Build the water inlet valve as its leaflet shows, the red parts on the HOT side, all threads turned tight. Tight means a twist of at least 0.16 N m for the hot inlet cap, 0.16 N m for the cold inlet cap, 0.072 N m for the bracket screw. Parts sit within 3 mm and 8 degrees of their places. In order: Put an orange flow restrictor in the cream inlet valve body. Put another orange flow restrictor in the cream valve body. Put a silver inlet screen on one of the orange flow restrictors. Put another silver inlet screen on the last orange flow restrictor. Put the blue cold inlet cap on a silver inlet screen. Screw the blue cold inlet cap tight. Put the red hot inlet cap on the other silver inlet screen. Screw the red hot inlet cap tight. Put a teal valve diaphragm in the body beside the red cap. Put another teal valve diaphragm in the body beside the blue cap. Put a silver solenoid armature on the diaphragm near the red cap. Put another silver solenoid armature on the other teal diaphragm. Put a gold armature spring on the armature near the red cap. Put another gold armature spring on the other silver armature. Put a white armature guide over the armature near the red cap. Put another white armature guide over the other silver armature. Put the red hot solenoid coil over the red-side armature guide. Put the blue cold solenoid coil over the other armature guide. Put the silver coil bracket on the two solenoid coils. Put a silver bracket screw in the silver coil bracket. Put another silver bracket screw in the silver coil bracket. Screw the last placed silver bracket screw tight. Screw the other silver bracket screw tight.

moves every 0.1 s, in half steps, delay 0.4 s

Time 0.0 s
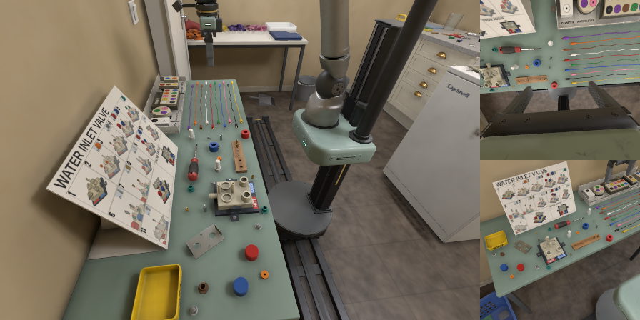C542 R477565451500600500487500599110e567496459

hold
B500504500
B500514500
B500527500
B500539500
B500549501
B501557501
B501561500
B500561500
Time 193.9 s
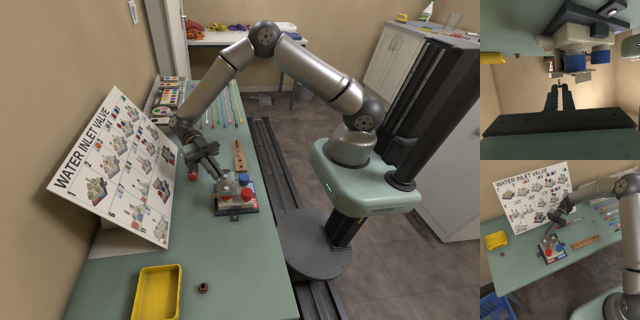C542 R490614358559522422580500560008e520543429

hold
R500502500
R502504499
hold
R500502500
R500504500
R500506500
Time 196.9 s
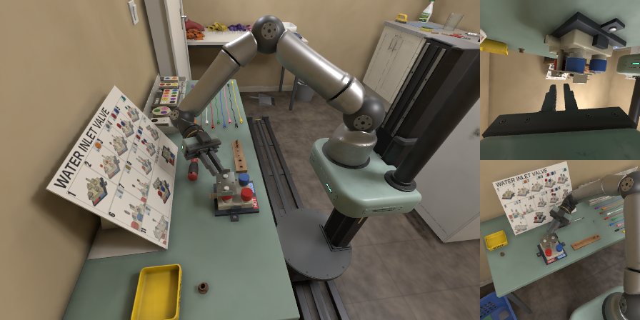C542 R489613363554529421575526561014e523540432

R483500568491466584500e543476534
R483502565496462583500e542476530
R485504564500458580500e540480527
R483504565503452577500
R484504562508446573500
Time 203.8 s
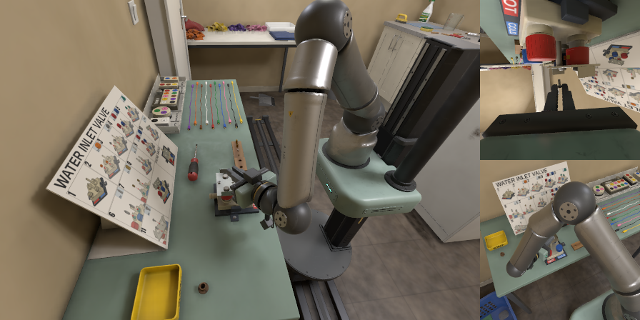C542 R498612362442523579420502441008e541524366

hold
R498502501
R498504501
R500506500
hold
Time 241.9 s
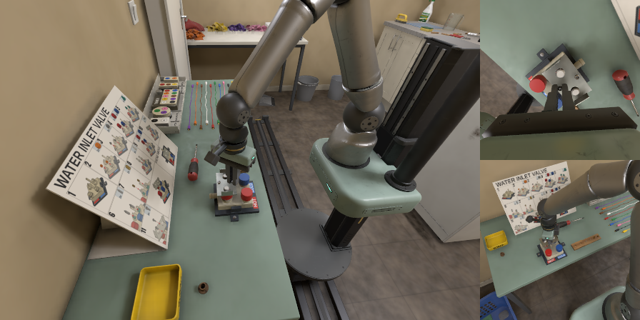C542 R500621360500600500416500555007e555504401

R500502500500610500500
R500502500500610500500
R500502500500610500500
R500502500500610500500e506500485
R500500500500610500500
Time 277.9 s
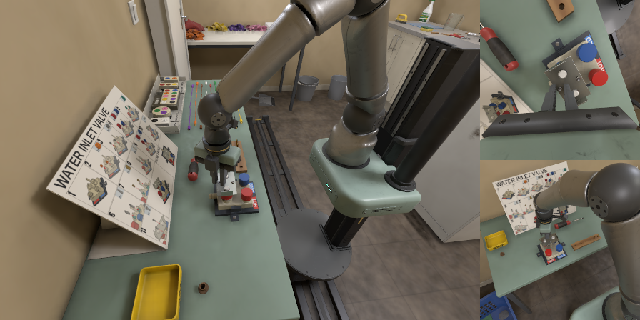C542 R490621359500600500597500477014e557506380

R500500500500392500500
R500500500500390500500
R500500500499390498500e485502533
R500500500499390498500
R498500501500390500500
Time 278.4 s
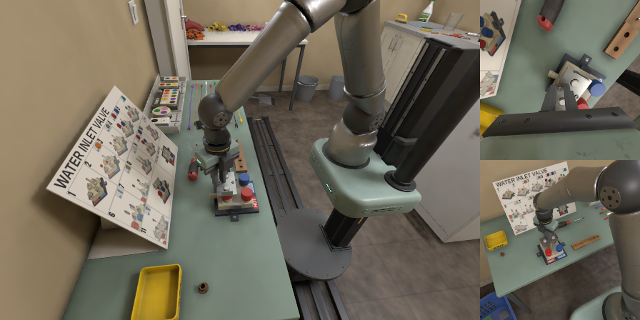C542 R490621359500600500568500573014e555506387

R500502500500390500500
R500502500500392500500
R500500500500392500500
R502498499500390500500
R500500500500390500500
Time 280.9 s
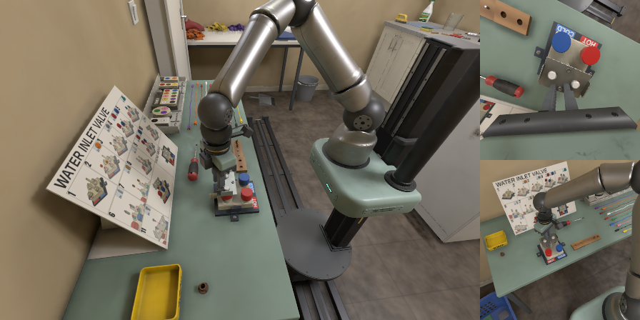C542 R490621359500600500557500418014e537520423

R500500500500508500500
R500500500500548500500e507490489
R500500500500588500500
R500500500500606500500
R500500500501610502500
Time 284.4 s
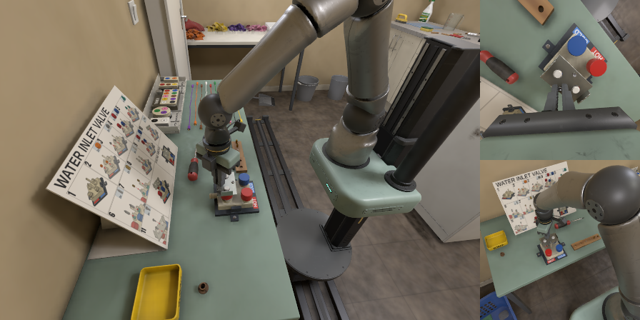C542 R490621359500600500575500434007e559507377

R500500500500500500510
R500500500500500500507
hold
hold
hold
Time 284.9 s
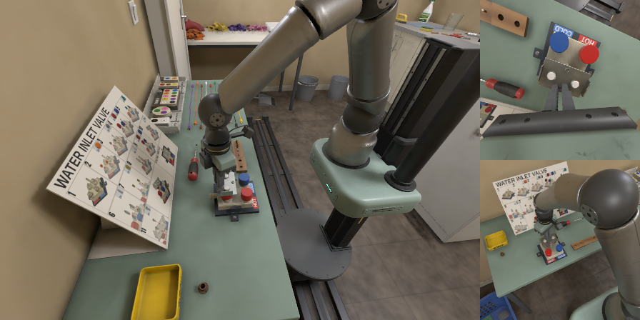C542 R490621359500600500553500415007e559507375

hold
R498492501503488500500
R497484505507472502500
R490480513513450503500
R482482519516432500500
R479486525519420498500
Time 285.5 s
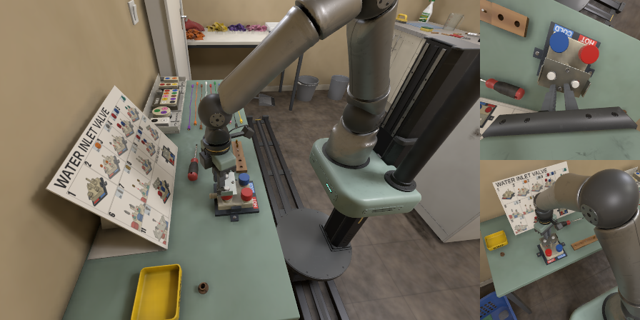C542 R490621359500600500554500416014e559507375

R477492526522414495500
R477496526524414491500
R479498525526414487500e481508505
R480500524526414484500
R480500524526416481500
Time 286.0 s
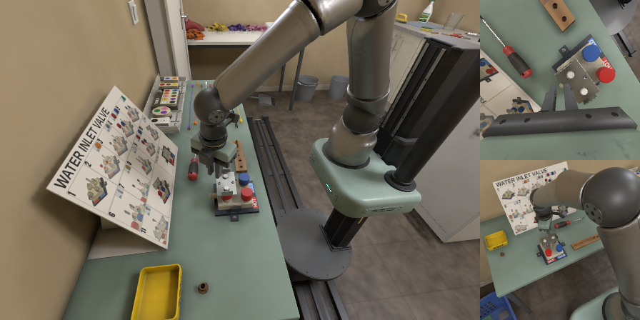C542 R486616364496599513592509462014e560506376

R481500521527418476500
R481502521527418473500
R482502522526420469500
R482502522528422465500
R482502519528422462500
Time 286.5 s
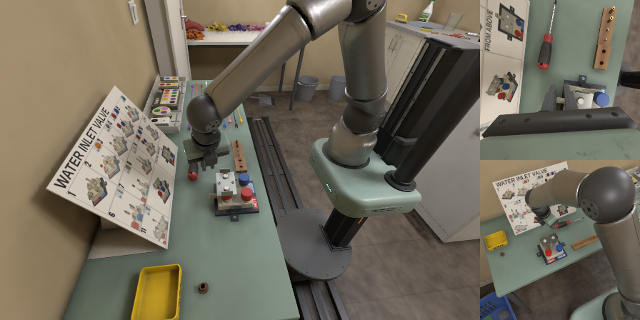C542 R480616371492594532590493542014e555509377

R482504519528424459500
R482504522527426457500
R482506522529428453500
R482506522528432449500
R482508519528434446500
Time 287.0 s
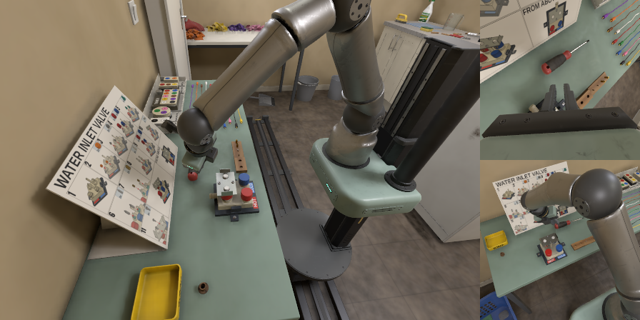C542 R475617377491586550529455584014e549513376

R482508522527434445500
R482510522527436442500
R482514522528442439500
R482520519526446437500
R485522517523452443500
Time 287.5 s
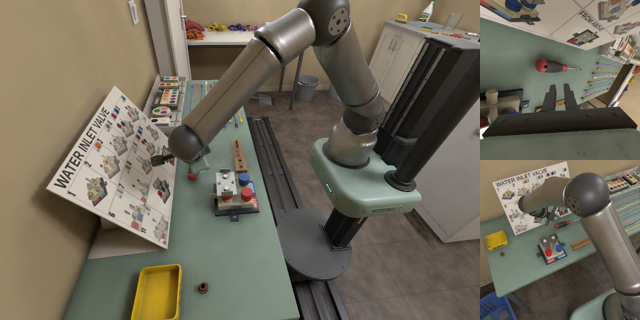C542 R470618383492575566449440562014e541519375

R490522513521460450500
R492522509517468458500
R494522505511474466500
R497518503507482477500
R501514502506490488500
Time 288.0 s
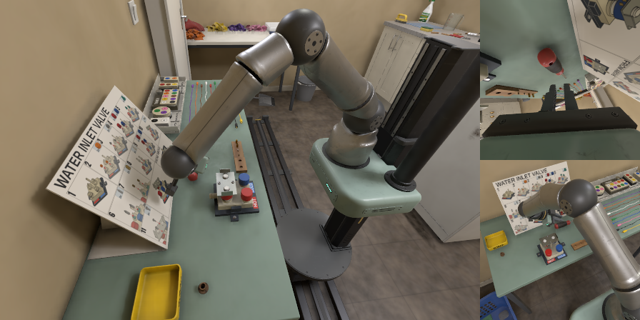C542 R466623388494563577405472516014e532529375

R502508499503496495500
R500502500
hold
hold
R500498500500498500529
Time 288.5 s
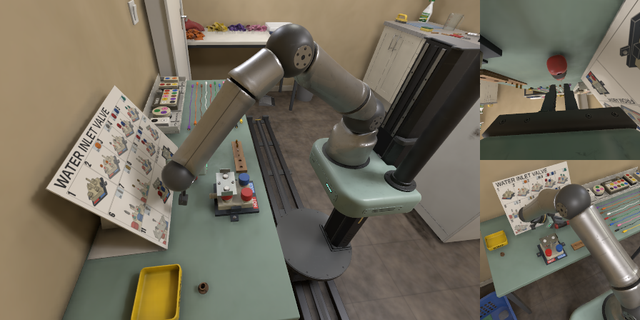C542 R465628389494556582400500492014e528535373

R500494500500496500500
R500498500
R498504501500498500500
hold
hold
hold
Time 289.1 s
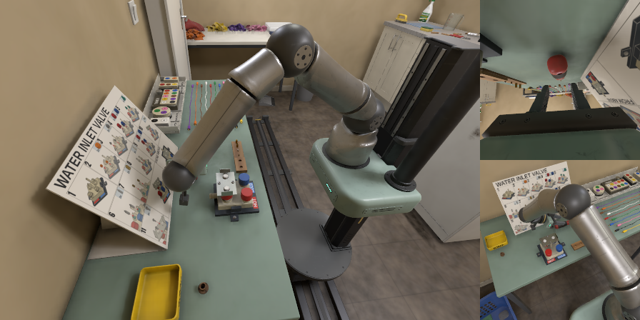C542 R464628389493556582400500491043e528534373

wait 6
R502514499500502500500
R502528499500504500500
R500536500
R500536500
R500530500
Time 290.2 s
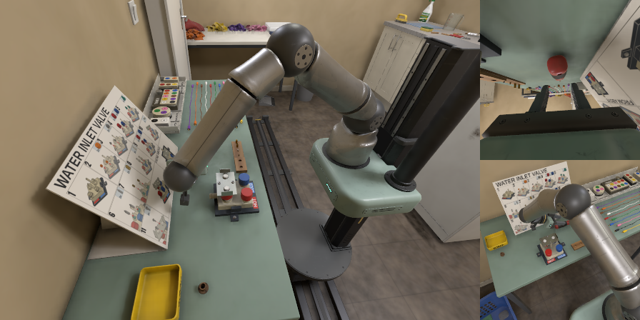C542 R464628389492556582400500490043e528535373

R500522500
R500512500
hold
hold
hold
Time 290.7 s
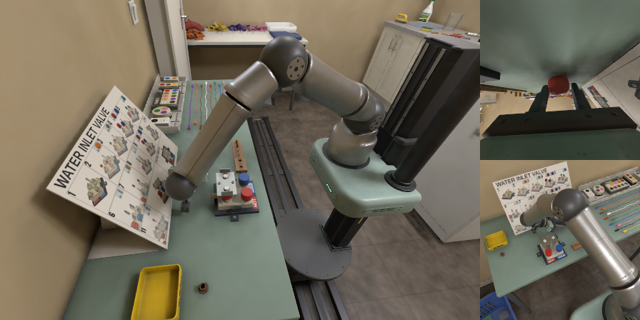C542 R464637389493556582400500492043e525540372

R500500500500500500460
R500500500500500500460
R500500500500500500460
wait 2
R500500500500500500490
R500500500500500500490
R500500500500500500490
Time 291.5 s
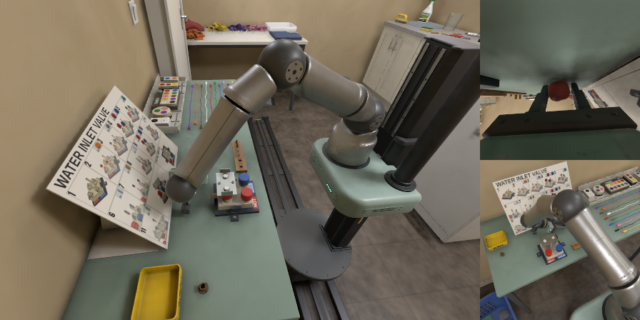C542 R464638389493556582400500492043e525541371

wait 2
R500484500494500499500e503484516
R502466499490500498500e511466527
R503442500482498497500
R505424496472496494500
R506410495462494492500
R509406492457494491500
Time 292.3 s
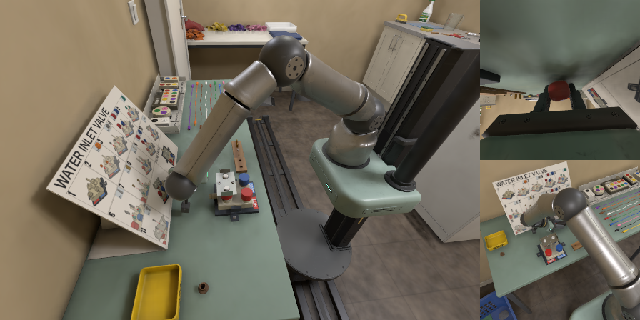C542 R464637389493558581400500492033e525540373

R514404489453492489500
R519404485448490490500
R525408480447490492500
R531414475447490492500
R538422467446488490500
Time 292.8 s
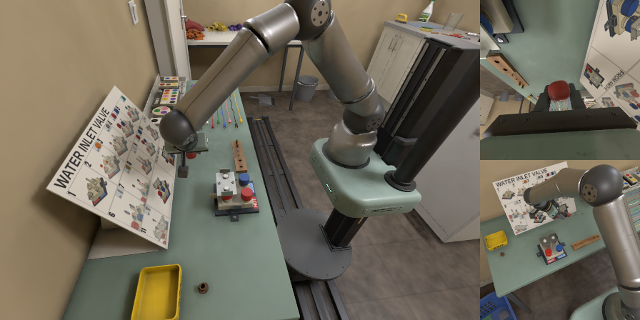C542 R466616388494579561401503487033e536520388

R545426461446488490500
R555436453444490489500
R564446446446490487500
R569460442449490485500
R570472440455490483500
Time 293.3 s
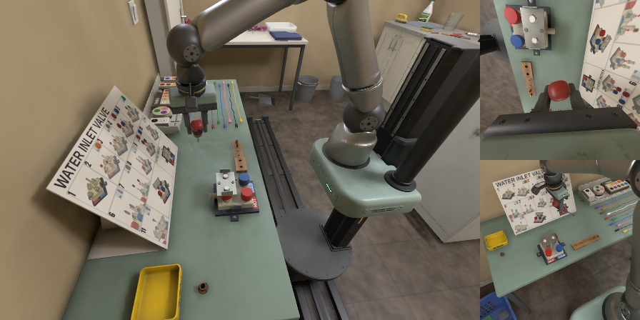C542 R474591381498599514403501475033e555504404

R562486447463492483500
R556496455473492486500
R539508468481494490500
R522518482488498492500
R509518492493498495500
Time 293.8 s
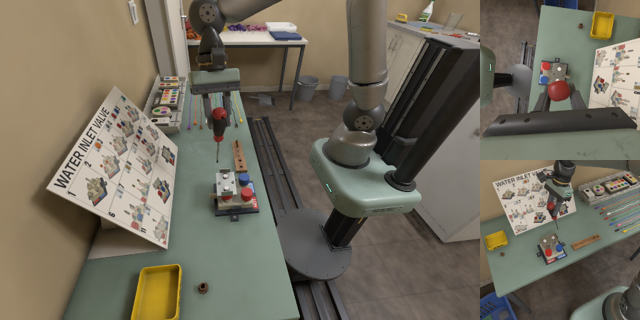C542 R492577365511593464406498466033e569498410

R503514497
R502508499499500498500
R500502500
hold
hold
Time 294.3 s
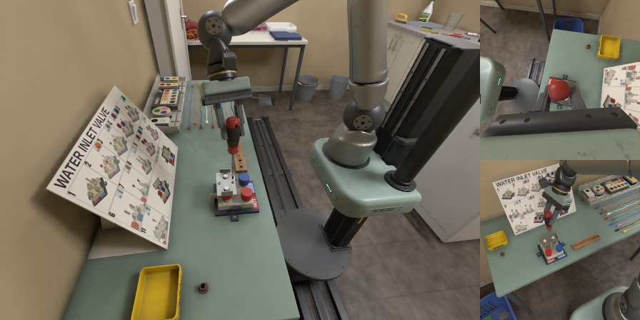C542 R500580359519586453407500462033e570498411

R500502500500496500500
R500506500501494502500
R500508500
R500508500
R500506500
R500504500500502500500
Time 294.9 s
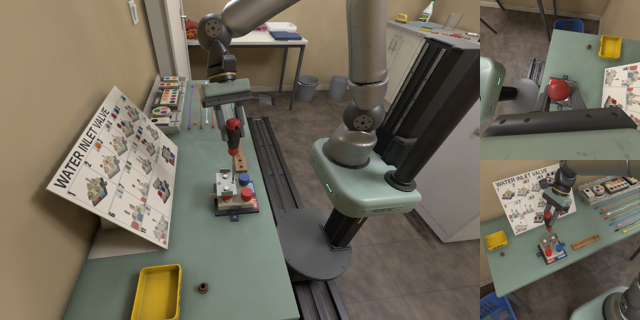C542 R500581359520586452408500461033e569498412

R500504500500510500500
R498504501500522500500
R498502501500530500500
R499502498500534500500
R499502498502540499500
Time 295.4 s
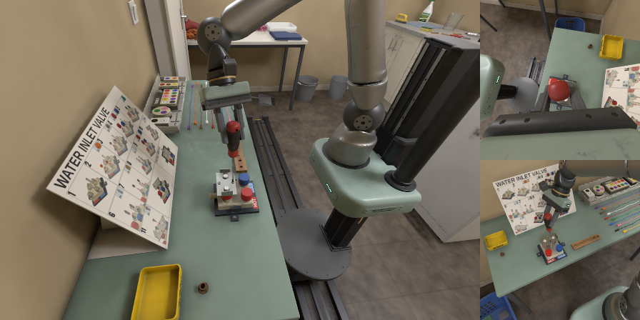C542 R500583359520586453408500460033e568498412

R497502500500544500500
R498502501500544500500
R497502500502546499500
R497502500502546499500
R498502501502544499500
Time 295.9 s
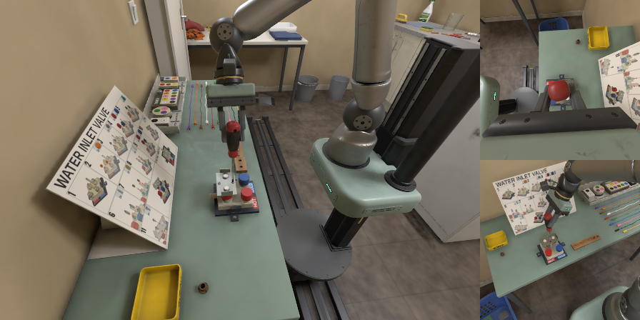C542 R500583359506586449401500488033e576496409

R498502501502544499500
R498502501502542499500
R500502500502518499500
R500502500502494499500
R501498502502490499500
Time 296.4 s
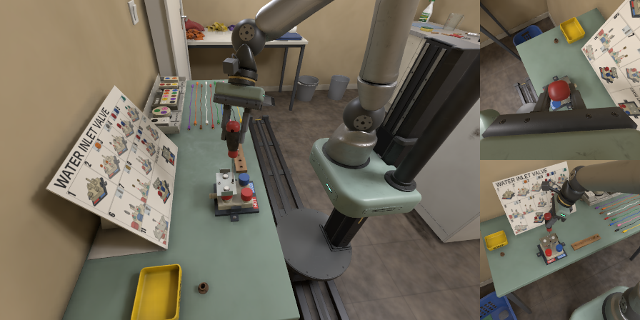C542 R499583359484585450405500530033e588493404

R501494502
R500490500
R500486500
hold
hold
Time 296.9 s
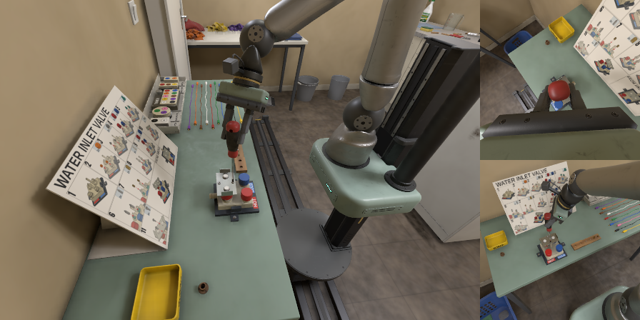C542 R499583359478586453409500542033e592493402

hold
hold
R494494499502488499500
R489488499504472499500
R479490496504452499500
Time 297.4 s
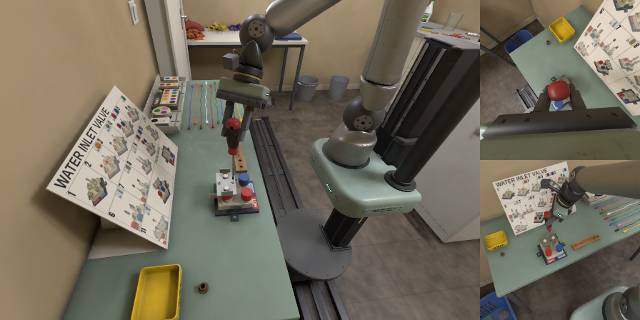C542 R499581359478586454409500542033e592493402

R475496495502436499500
R472502494499434498500
R476502496497442500500e414528537
R482502497496452501500
R483504498494464499500
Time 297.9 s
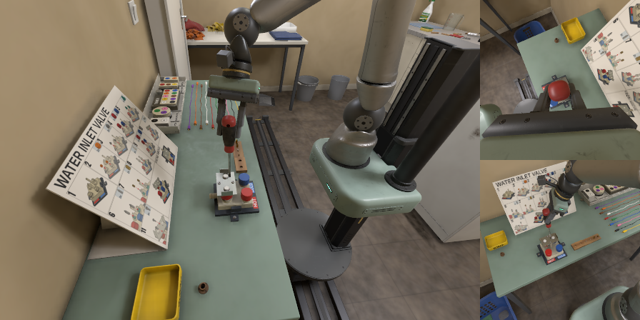C542 R496579358492587452401500515033e585494405

R492506496496480501500
R497508500498494501500
R500506500
hold
R500500500
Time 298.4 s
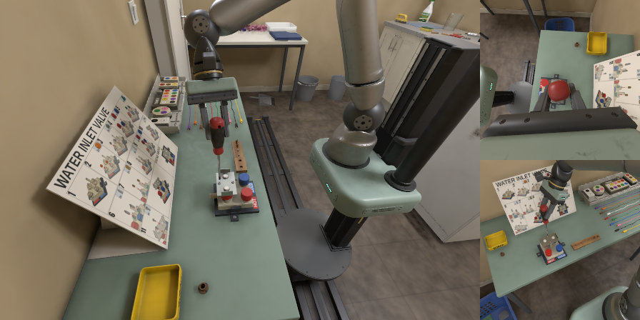C542 R490580358516586451405500469033e563501414

hold
hold
R503502500499498498500
R503506500
R500508500500500500500
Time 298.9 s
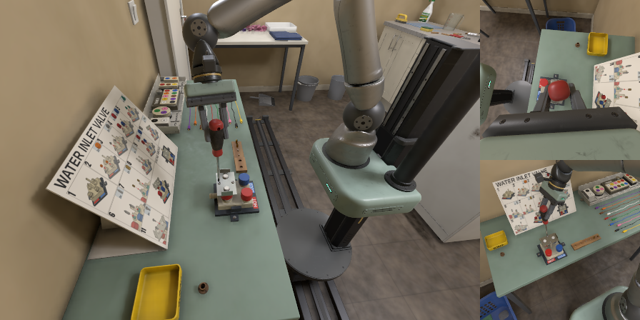C542 R490581358516586451405499468033e562501414

R500506500
R500506500
R500506500500502500500
R500504500500512497500
R497504500500522497500
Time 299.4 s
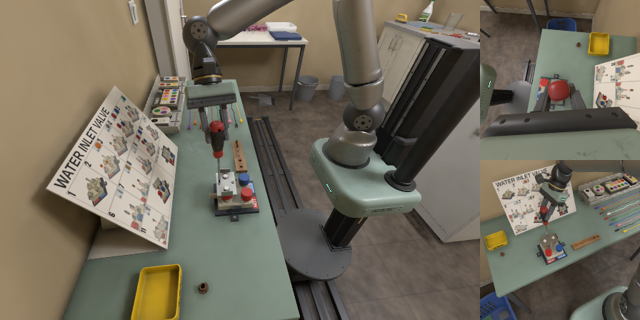C542 R490582358517585451405500468033e561502414

R497502500502530499500
R499502498500536500500
R500502500500544500500
R498502501502550499500
R497502500502550499500
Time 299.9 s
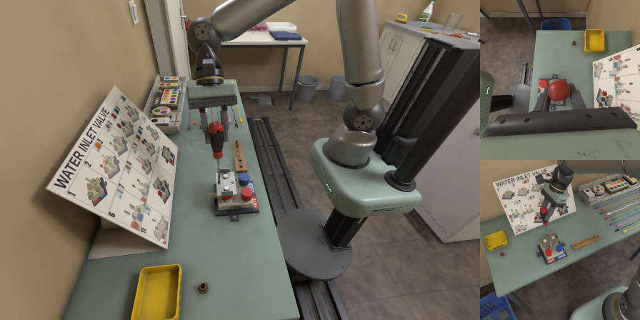C542 R490583358511585449402500479033e563501414

R498502501502552499500
R498502501502552499500
R498502501502548499500
R498502501500522497500
R500502500502494499500
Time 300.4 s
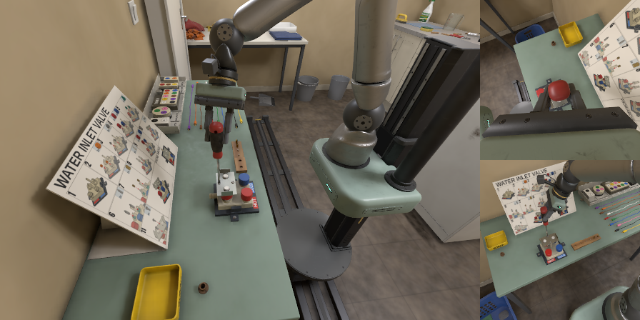C542 R489583358488585449403500522033e575496409

R500500500
R500496500
R501490502502498499500
R501486502
R500490500
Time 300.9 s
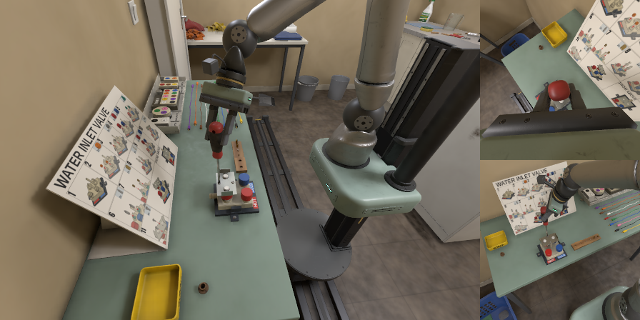C542 R489583358478585453410500543033e582494406

hold
hold
hold
R490494510505500503500
R479492525515498506500
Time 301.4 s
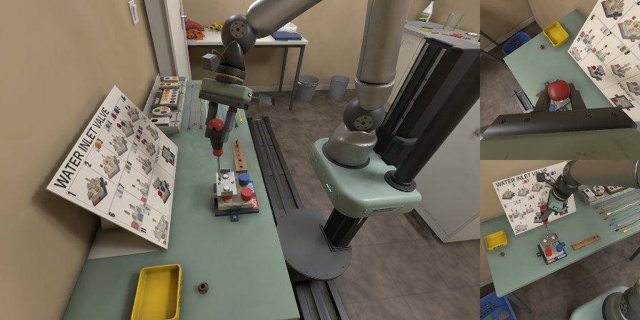C542 R489581358479586453409500542033e582494406

R462502549530496509500
R447516568546494512500
R443532572556492509500
R446544567562490504500
R451556558563488498500
R459564551565488494500
